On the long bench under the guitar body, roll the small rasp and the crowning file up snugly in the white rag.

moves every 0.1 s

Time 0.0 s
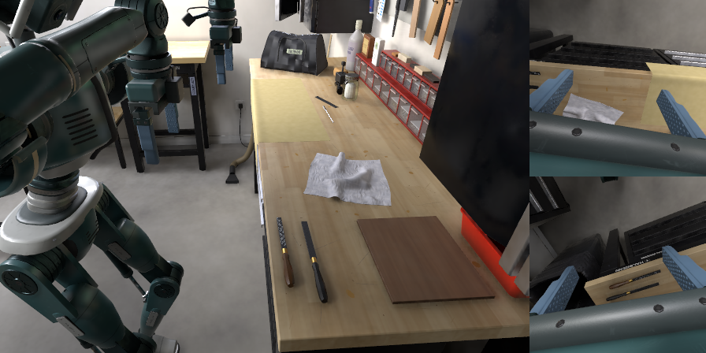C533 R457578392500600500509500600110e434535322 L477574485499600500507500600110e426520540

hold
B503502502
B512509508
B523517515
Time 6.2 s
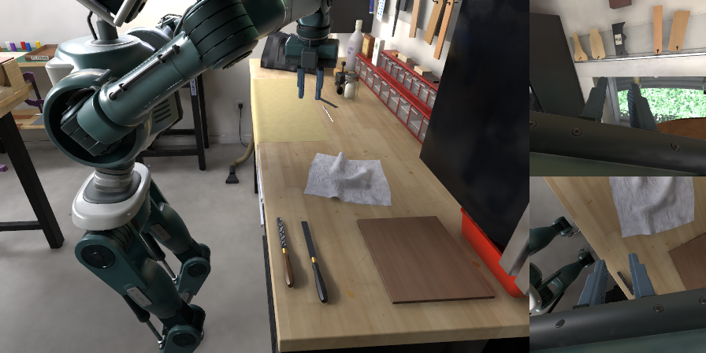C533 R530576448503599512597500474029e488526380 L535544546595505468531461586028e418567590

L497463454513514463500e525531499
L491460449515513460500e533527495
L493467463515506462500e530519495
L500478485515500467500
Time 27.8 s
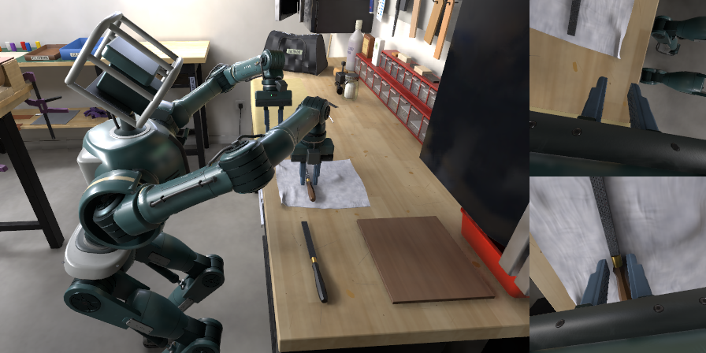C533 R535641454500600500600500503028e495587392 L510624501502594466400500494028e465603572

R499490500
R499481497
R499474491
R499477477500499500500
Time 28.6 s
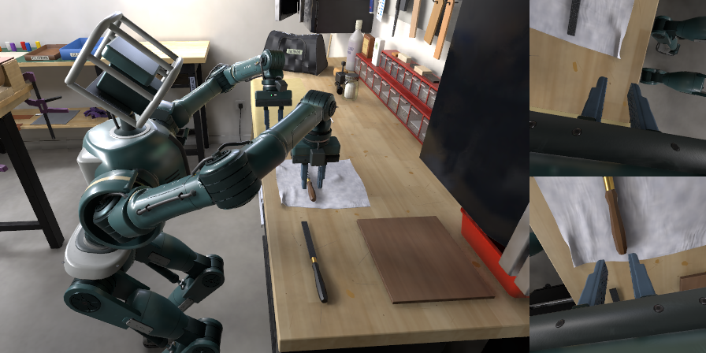C533 R533630431500600501600499505029e488583375 L510624501502594466400500494028e465603572

R498501449500499500500e485506460
R498501448e484508462
R498501448499499501500e483509465
R498501448e482509468
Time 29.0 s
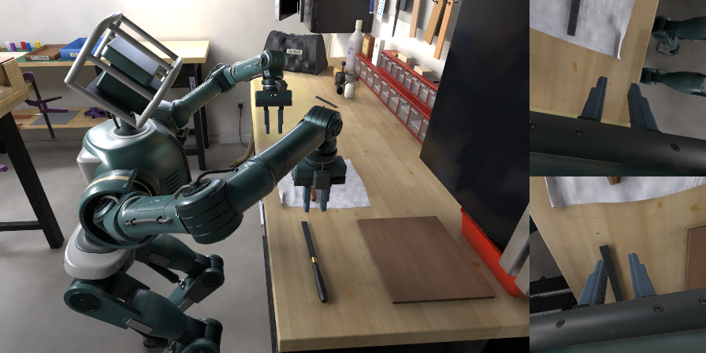C533 R532631408500600500600500506029e481587358 L510624501502594466400500494028e465603572

R498502448499499500500e480510469
R498502448500499500500e480511471
R498501451500499500500
R499500460
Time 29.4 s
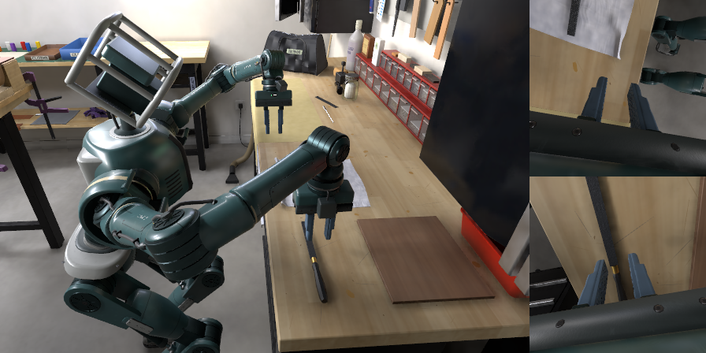C533 R531631386500600501600500508029e473591345 L510624501502594466400500494028e465603572

R499501471
R500501485
hold
hold
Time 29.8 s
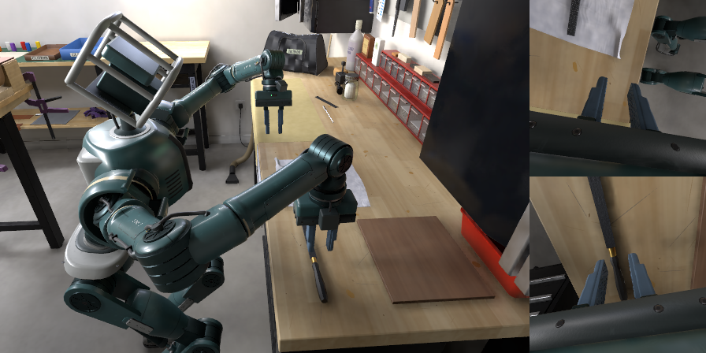C533 R531632380500600501600500508029e470594341 L510624501502594466400500494028e465603572

hold
R498507499
R496514498499501500500
R496520498
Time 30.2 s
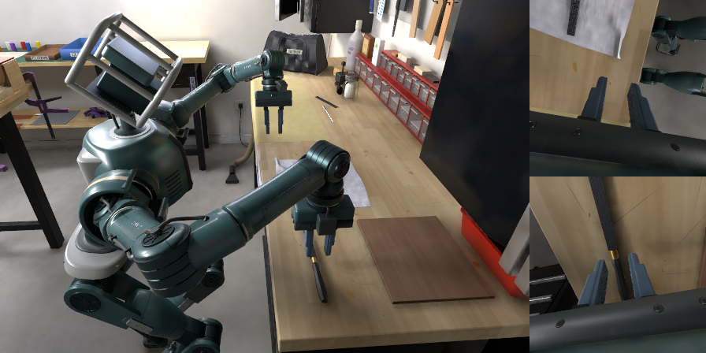C533 R530636380500600500600500507029e469595340 L510624501502594466400500494028e465603572

R497521499500501500500
R498517499
R499510500500501500500
R500504500
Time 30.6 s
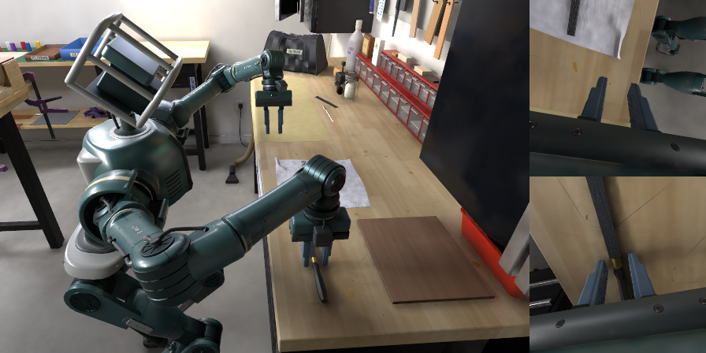C533 R529642380500600500600500506029e469598338 L510624501502594466400500494028e465603572

hold
hold
R500500500
R500500500500500500471
hold
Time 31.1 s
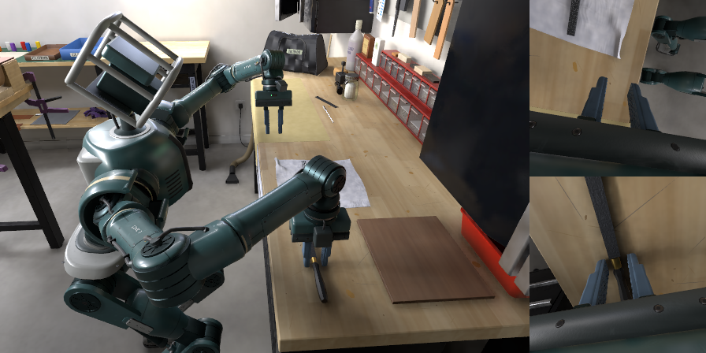C533 R529642380500600500600500506022e469598338 L510624501502594466400500494028e465603572

hold
hold
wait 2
R500499500
R500494501
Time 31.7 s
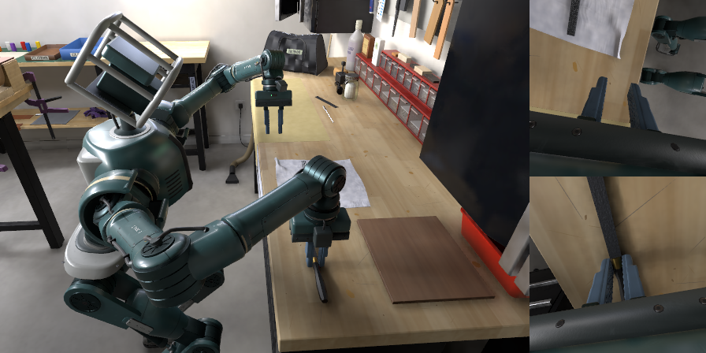C533 R529642380500600500600500506014e469598338 L510624501502594466400500494028e465603572

R500486504e500491504
R499476512
R498471522
R498479534
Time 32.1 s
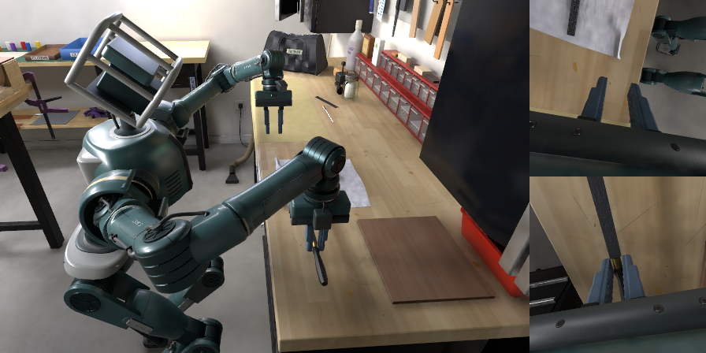C533 R529633385500600500600500506014e470593342 L510624501502594466400500494028e465603572

R497490544
R497497550e517486525
R497500552500501500500e517487527
R497501553e518488530
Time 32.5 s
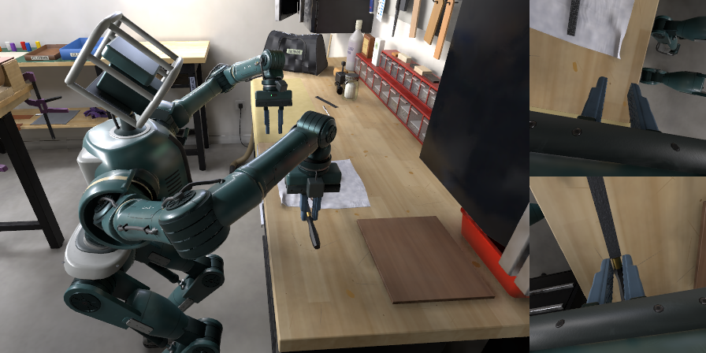C533 R528630406500600499600500505014e478587353 L510624501502594466400500494028e465603572

R497501552e517489532
R497500551501501500500
R496500553
R497501552
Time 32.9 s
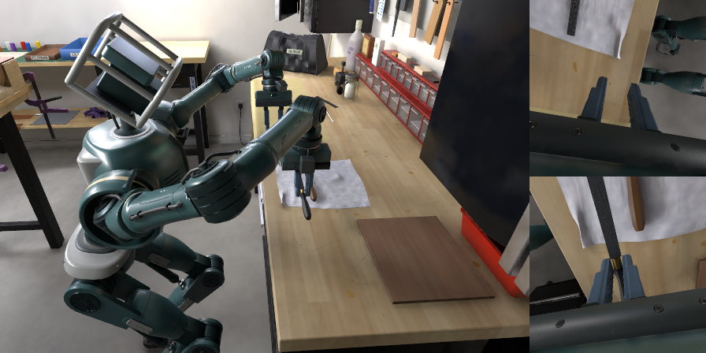C533 R527630429500600500600500504014e485583368 L510624501502594466400500494028e465603572

R497502551
R497507546e511497537
R497513539e508499531
R498520527501501500500
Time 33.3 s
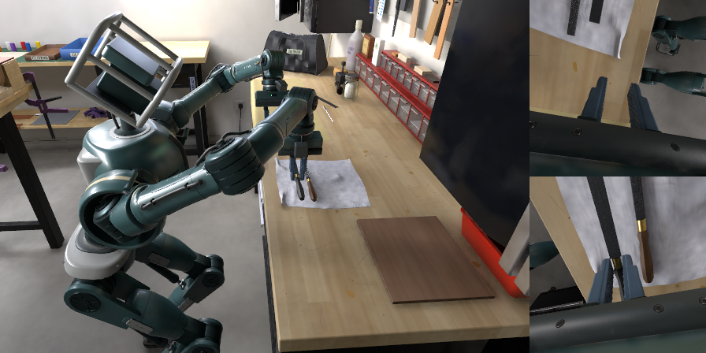C533 R525633449500600500600500504014e490582384 L510624501502594466400500494028e465603572

R499523516
R500518507
R500511502
R500505500
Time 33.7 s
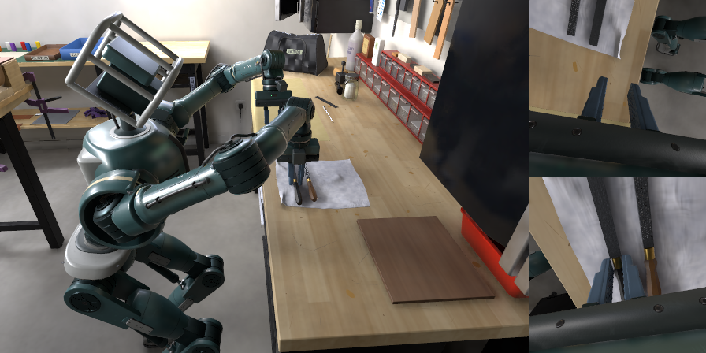C533 R525641454500600500600500503014e493585387 L510624501502594466400500494028e465603572

hold
hold
R500500499500500500514 L502503493503500500500
R500499499 L503507484507500500500
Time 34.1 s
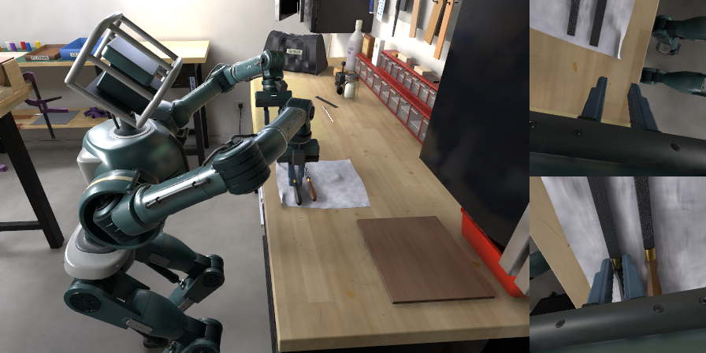C533 R525641454500600500600500503014e493585387 L510625500502595468400500494028e466603571

R500492499 L505512474511501501500
R500484499 L506514469513501501500
R497479493501500500500 L506512473511501500500
R492479485503499500500 L504508481508500500500
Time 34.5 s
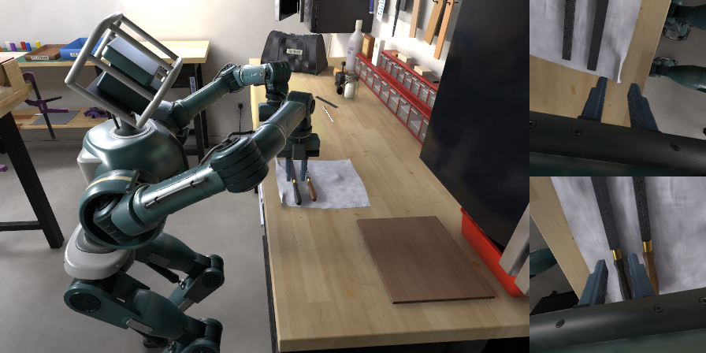C533 R525636452500600501600500503028e491583386 L513630488501599484400500495028e476598559

R485485473505499501500 L502504490504500500500
R481493464507499501500
R482496467507498499500e482503453
R487498476506499499500e485503466
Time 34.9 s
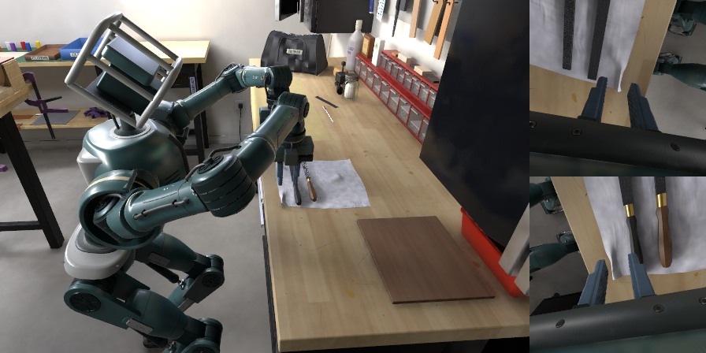C533 R518631439499600510600500504028e485583368 L514631486501599488400501496028e478597555

R493499487503499500500
hold
hold
hold
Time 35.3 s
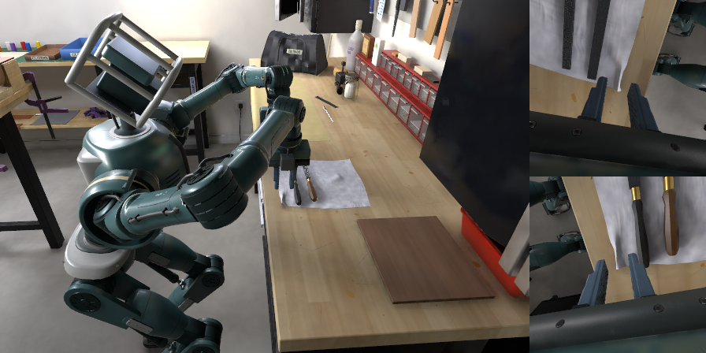C533 R516631436499599512600500505028e483584363 L514631486501599488400500495028e478597556

R500502500 L500501500
R501508499 L499508500
R502515497500499500500 L498515501500499500500
R502521497 L499520502
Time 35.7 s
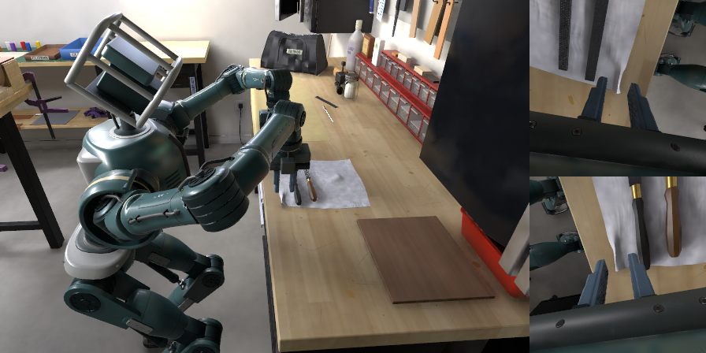C533 R516635435499599512600500506028e484585362 L513635486501599488400500494028e478599556

R501522497500499500500 L499522502500499500500
R501518498 L499518501
R500511499 L500511500
R500506500 L500506500
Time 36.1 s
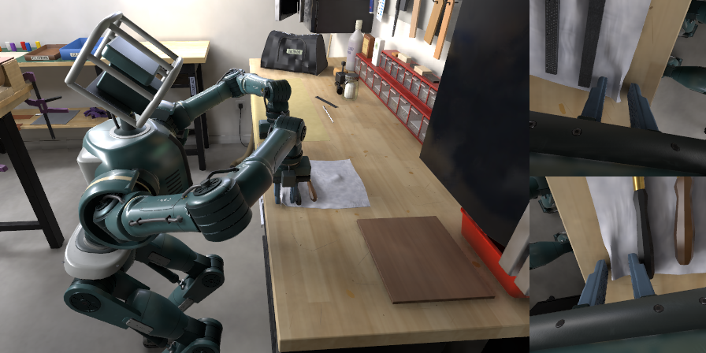C533 R516642435499599512600500506028e485589361 L513642487501599488400500494028e478602558

R500504501 L500504500
R500503501
R500502500 L500503500
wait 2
R500502500500500501472 L500502500500500501472
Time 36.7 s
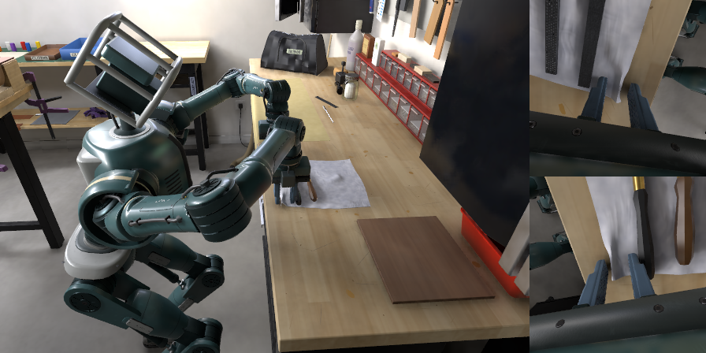C533 R516642435500599512600499506028e485589361 L513642487501599488400501494028e478603558

hold
hold
hold
hold
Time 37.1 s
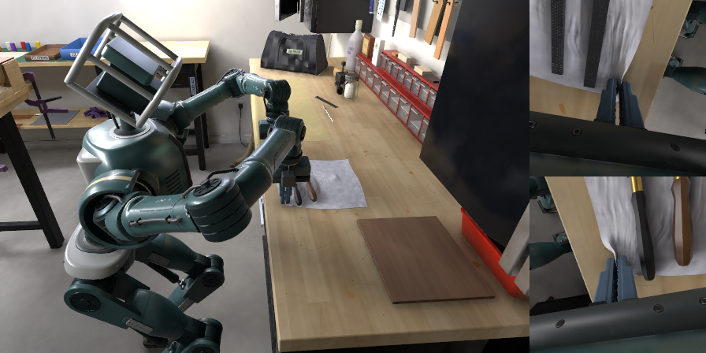C533 R516642435499599512600500506003e485589361 L513642487501599488400501493004e478602558

hold
R501498500 L501500500
R504490501 L504492500
R509482501 L508485500
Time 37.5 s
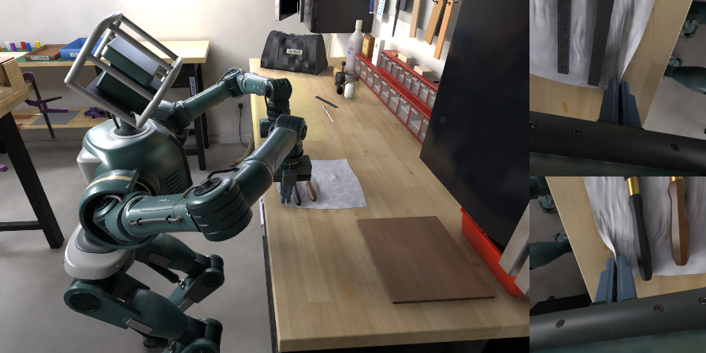C533 R517640435499599512600500506003e485588362 L514640487501599488400500493002e478602558

R513479501 L513479501500500501500
R518482502 L519482501
R523488502 L523488501
R525497502 L525496502
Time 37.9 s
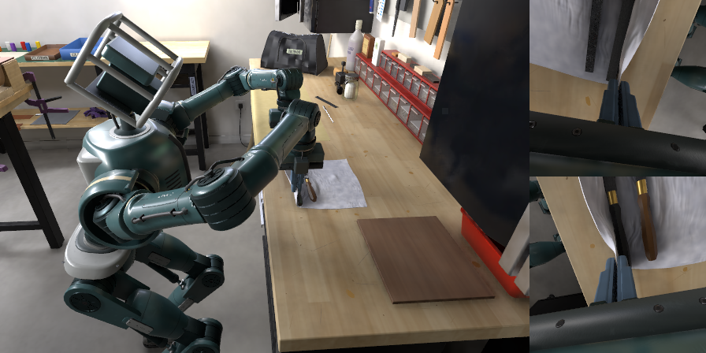C533 R525633435499599512600501506003e487587366 L522633487499599488400499493002e481599553

R525506502500500500500 L525505502
R522510502 L523510501
R519509502 L520509501
R514506501 L513506501
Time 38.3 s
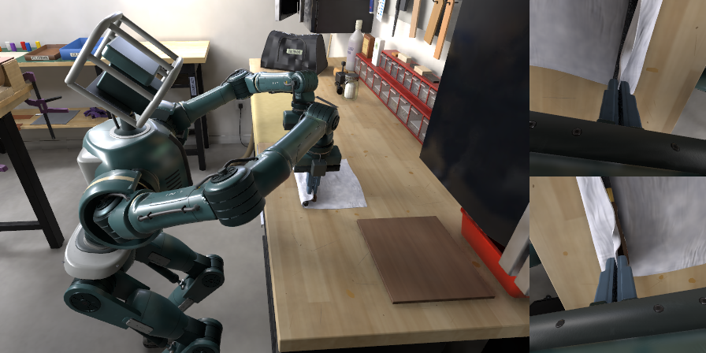C533 R535636436498599512600501506003e491589371 L532636488499599488400499493002e484601548

L506503501
hold
hold
hold
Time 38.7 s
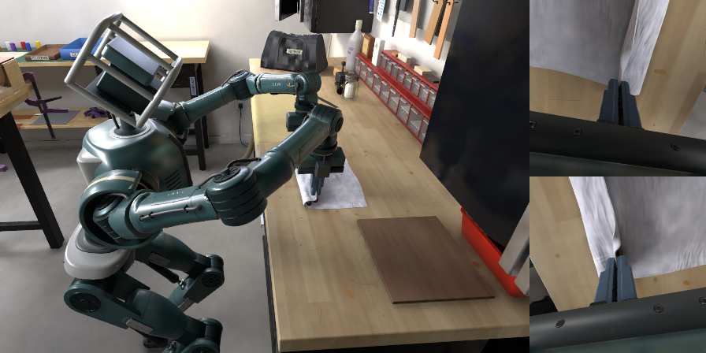C533 R536637436499599512600500506003e491590372 L533637488500599488400499493002e484601548

R501499500500500500540 L500499500500500500540
R502498500500500500540 L501498500500500499540
R503497501501500499540 L503497499500500499540
R506497501501500498540 L507497500500500499540
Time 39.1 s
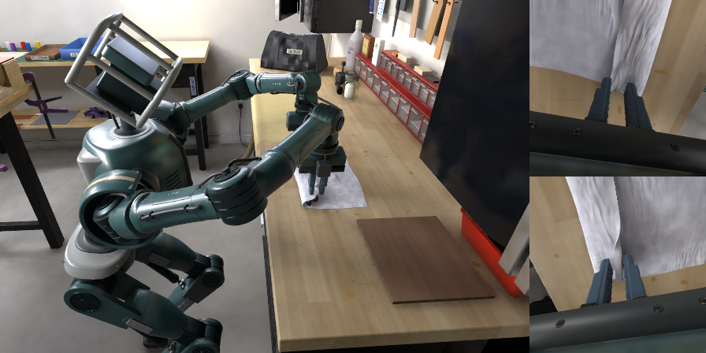C533 R537636436499599512600500506021e491590372 L534636488501599488400500493023e484601548

R514498501500500495540e499496504 L513497501500500500540
R520498502500500492540 L518498502500500500540
R521496502501500489540 L520496501500500500540
R518492503502500486540 L519491501500500500540
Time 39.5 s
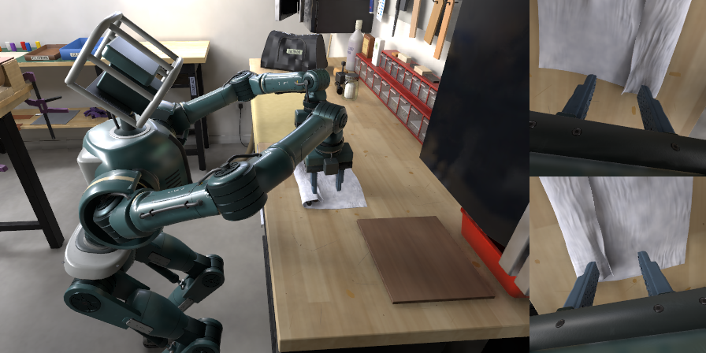C533 R545634437510599513599489506057e491589374 L541634488501599488400500493059e486600543

R511483504502500482540 L512481503499500499540
R504475505502500478540 L505473507497500497540
R501473506502500476535 L501474516492500494533
R500475506502500475500 L500479524488501492500
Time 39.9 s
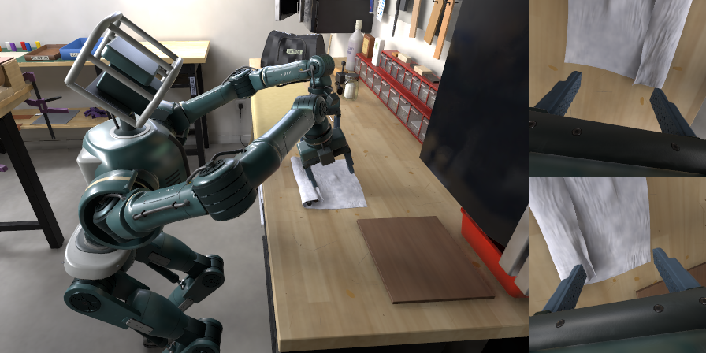C533 R548625439541590516591458506093e486584368 L544624492505598482400504493095e485597543

R501481506501500476500 L500483528486501491500
R501487505502500476500 L500485528486501491500
R501492505502500476500 L500488523488502493500
R500494505502500475500e492494494 L500491516492502495500
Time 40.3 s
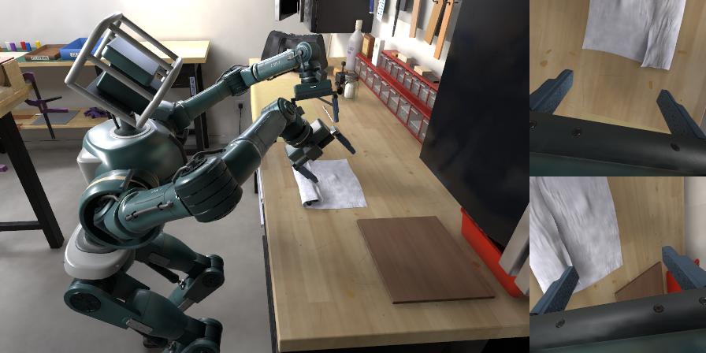C533 R548618441571568518569428505110e481580363 L544618504517591462401516494110e477601558

R501495505502500476500 L500495508496501498500
R501496505502500476500
R501500506502500476500 L501501500500500500500
R501502506502500476500
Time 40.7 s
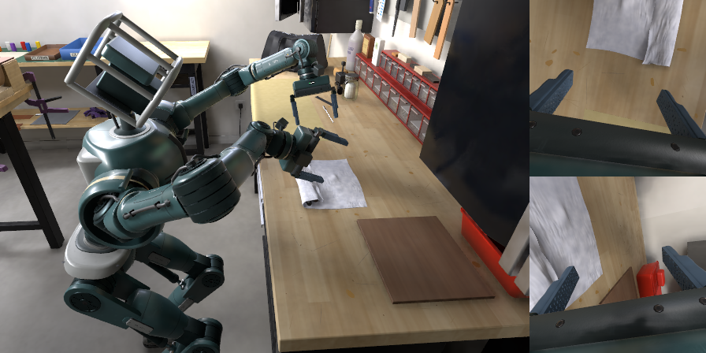C533 R548617444590538520538408502110e481581363 L544616506518589459402517494110e476602561

R500505505502500480500 L500500500
R500507504501500485500
R500508503501500491500
R500507501
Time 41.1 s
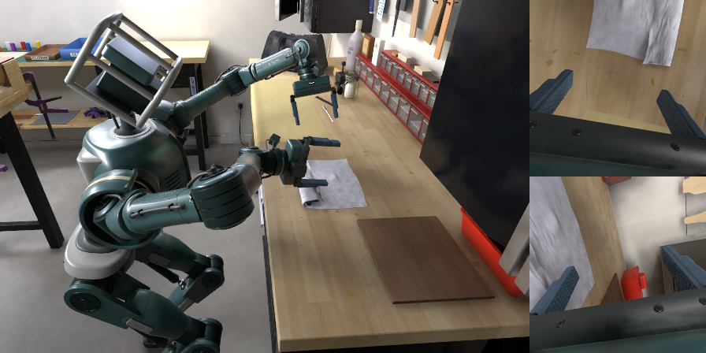C533 R548620446597516520516401500110e486587365 L544616506518589459402517494110e476602560

hold
hold
R501500500
hold
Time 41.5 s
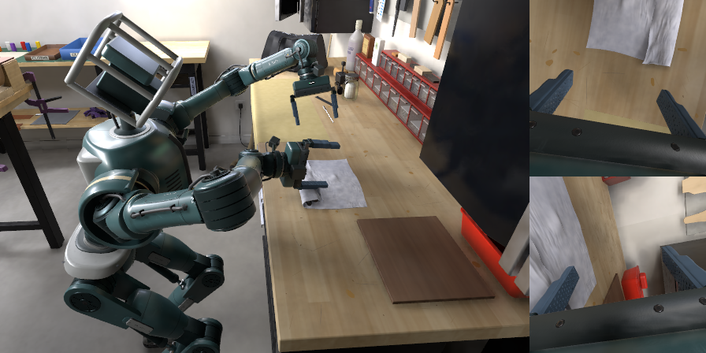C533 R548621446597515520516401500110e487587365 L544616506518589459402517494110e476602560

R500501500
hold
R500501500
R500502500
R503504500
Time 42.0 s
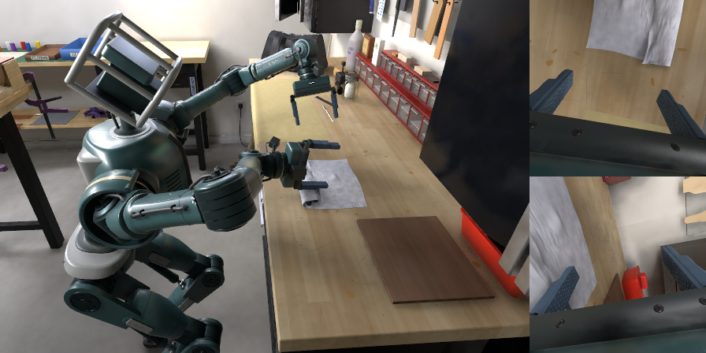C533 R548622446597516520516401500110e487588365 L544616506518589459402517494110e476602560

R509505501
R517506501
R524507502
R528505502
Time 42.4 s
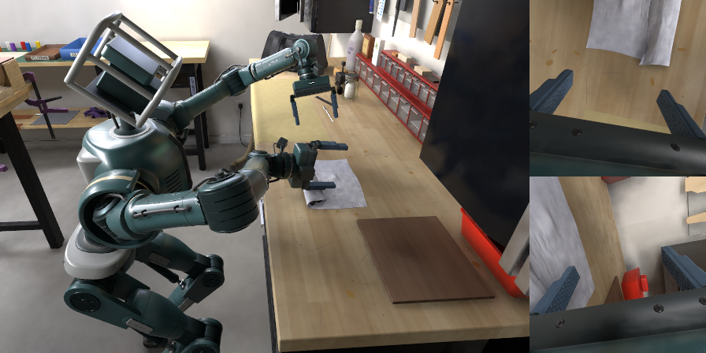C533 R555623446597515520516401500109e489590366 L544616506519589459402518494110e476602560

R529505503
R529505502
R529505502
R526504502
